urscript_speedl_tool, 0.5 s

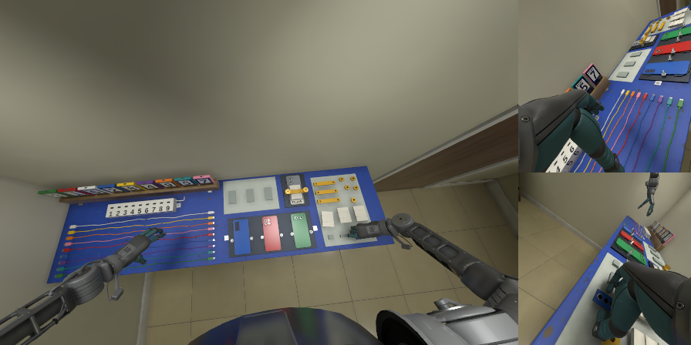R 482 913 27, 1 100 -1, -99 0 -11, 21, tips 17 21 107, 17 72 108, 6 43 74, -10 41 66. L -423 753 -28, 0 100 0, -44 0 -90, 96, tips 15 12 123, 21 -106 124, 4 -106 125, -13 -107 122. Base. Head -9 69. Camera 908, 0 93 36, 100 0 0

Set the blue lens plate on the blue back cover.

speedl(in_tool([0.000, 0.000, 0.000, 0.00, 0.00, 0.00]), a=5) # right
rq_move(220) # right
set_thumb([0.001, 0.010, 0.000]) # right
set_index([0.001, -0.014, 0.000]) # right
set_middle([0.000, 0.000, 0.000]) # right
set_ring([0.000, 0.000, 0.000]) # right
speedl(in_tool([0.000, 0.000, 0.000, 0.00, 0.00, 0.00]), a=5) # left
rq_move(0) # left
set_thumb([0.000, 0.000, 0.000]) # left
set_index([0.000, 0.000, 0.000]) # left
set_middle([0.000, 0.000, 0.000]) # left
set_ring([0.000, 0.000, 0.000]) # left
set_base([0.000, 0.000, 0.000])
set_head([0.00, 0.00])
